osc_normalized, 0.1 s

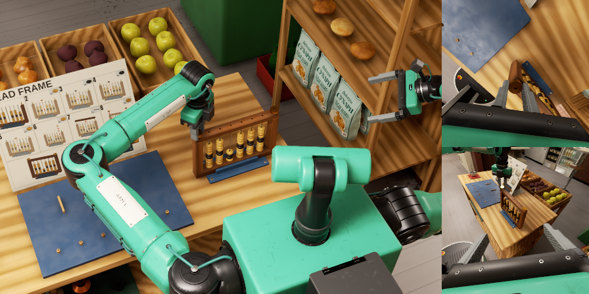R 413 -375 359, 51 70 -50, 86 -45 25, 110. L 601 49 201, 0 0 -100, 67 -74 0, 26. Base. Camera -590 475 1588, 61 -25 -75, -36 -93 2

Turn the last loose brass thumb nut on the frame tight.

[0.000, 0.000, 0.000, 0.000, 0.000, 0.000, -1.00, -0.001, 0.001, -0.006, 0.000, 0.001, -0.331, 0.99, 0.000, 0.000, 0.000]
